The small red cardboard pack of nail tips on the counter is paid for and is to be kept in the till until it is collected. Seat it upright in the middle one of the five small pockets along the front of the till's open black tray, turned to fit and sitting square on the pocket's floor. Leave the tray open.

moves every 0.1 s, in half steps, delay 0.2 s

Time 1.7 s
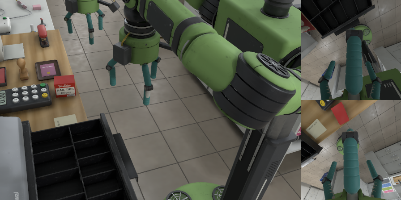C539 R456621477500600500464500593102e503575528 L499607392500600500464500593102e540563336

hold
R496504498500504500500 L511500493
R490510497500512500500 L529500482
R479520494500524500500 L553500465
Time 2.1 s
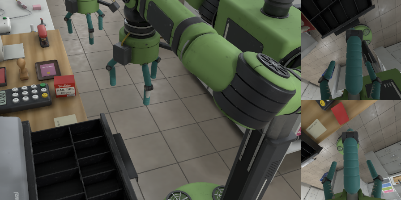C539 R456621477500600500465500594102e503575528 L500607391500600500464500593102e541563336

R473526490500536500500 L578500451
R469530489500542500500 L595500440
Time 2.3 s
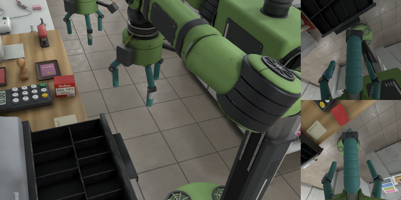C539 R455623477500600500470500595102e502575527 L504607389500600500464500593102e543563332

R469530491500546500500 L603500435
R471532492500546500500 L603498435e591508432
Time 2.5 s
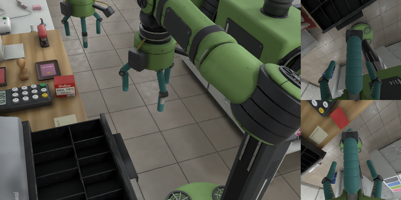C539 R452625476500600500482500598102e500576525 L511607384499600500464500593102e549564326

R473530492500546502500 L603498435e597510436
R475530494500546502500 L596500442
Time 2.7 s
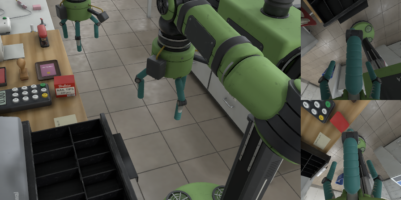C539 R449628475501600500496500600102e499576524 L520607378499600500464500593102e557565320

R475528492500546502500 L582500449
R475530492500546500500 L561500461
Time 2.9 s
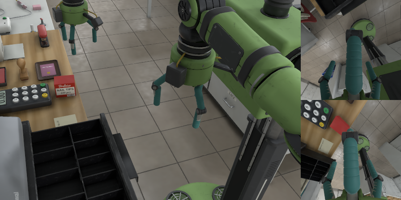C539 R447631474500600500510500599102e498577522 L529607373499600500464500593102e565566315

R475530492500544500500 L544500472
R475530494500544500500 L525500484
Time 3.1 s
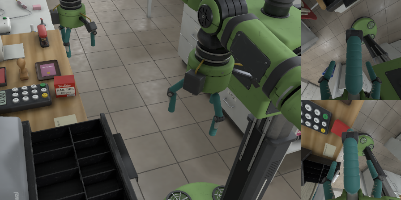C539 R444634473500600500528500596102e496577521 L536607368499600500464500593102e571568311

R478530496500544500500 L513500491
R480530496500546502500e491502485
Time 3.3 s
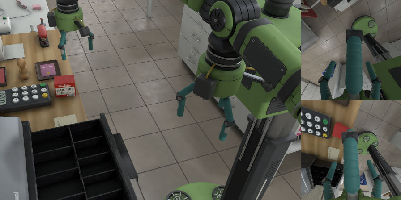C539 R443636473500600500537500593102e495578519 L538607367499600500464500593102e574569310

R479532494500546502500
R479530494500546502500 L502500500
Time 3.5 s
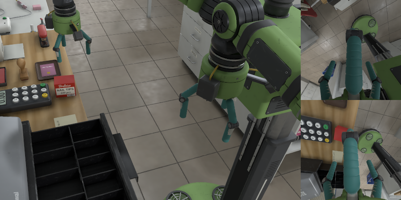C539 R441639472501600500549499587102e494579518 L538607367500600500464500593102e575569310

R481532494500546500500
R482532496500546500500
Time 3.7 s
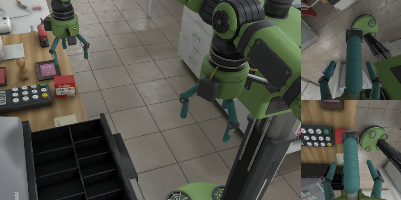C539 R439642472500600500564500577102e493579516 L539607366500600500464500593102e575569310

R482536496500546500500
R482536496500544502500
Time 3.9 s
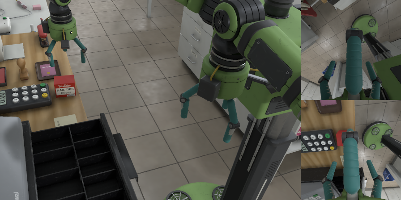C539 R438644471501600501572499570102e492580514 L539607366500600500464500593102e575569310

R484538495500544500500
R484540495500546500500
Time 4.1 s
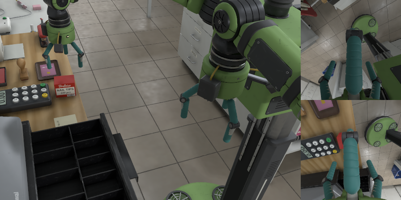C539 R436647471500600500581499559102e491581513 L539607367500600500464500593102e575569310

R486542495500546500500
R488540497500540502500
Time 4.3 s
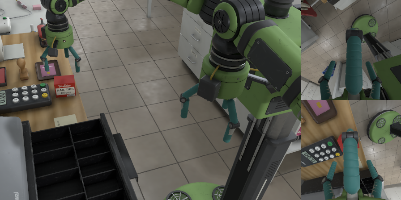C539 R435651471501600500588499547102e490582511 L539607366500600500464500593102e575569310

R492536497500532502500
R494526499498522502500
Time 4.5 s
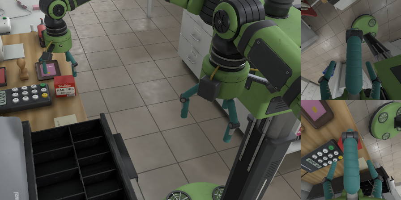C539 R433655470500600501594499533102e489584510 L539607366500600500464500593102e575569310

R496516498498514500500 L500500500
R498508500500508500500
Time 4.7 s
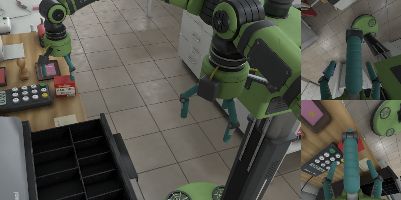C539 R433657470500600500596500528102e489585509 L539607366500600500464500593102e575569310

hold
hold
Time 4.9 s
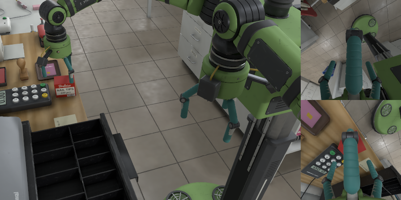C539 R432658470500600500597500525102e489586509 L539607366500600500464500593102e575569310

hold
R500502500
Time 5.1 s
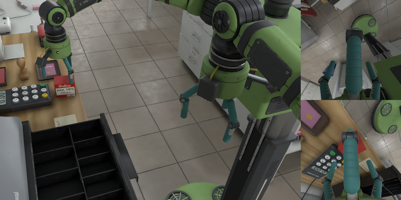C539 R433658470500600500597500524102e488586509 L539607366500600500464500593102e575569310

R500516502
R498530504498500500500
R498532504
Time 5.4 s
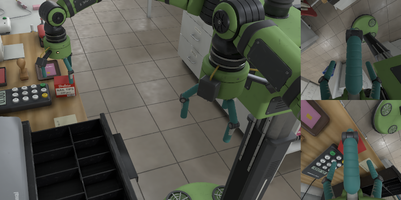C539 R433658470500600500597500524102e488586509 L539607366500600500464500593102e575569310

R498522502
hold
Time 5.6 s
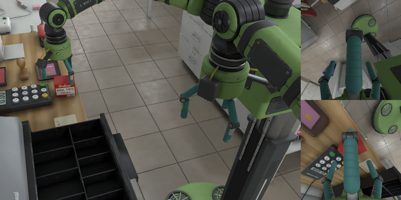C539 R433661470500600500597500524102e488587509 L539607366500600500464500593102e575569310

hold
hold
